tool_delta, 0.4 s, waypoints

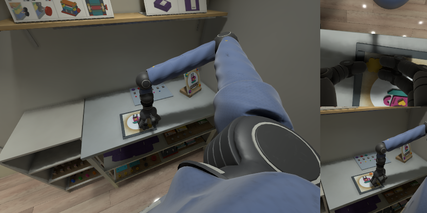R -74 679 516, 1 100 -1, -92 0 -40, 22, tips 0 -25 159, 15 20 161, -15 19 161. Camera 1496, 0 69 72, 100 0 0

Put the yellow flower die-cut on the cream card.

R500500500500500500512t500495500i500506499m500507499
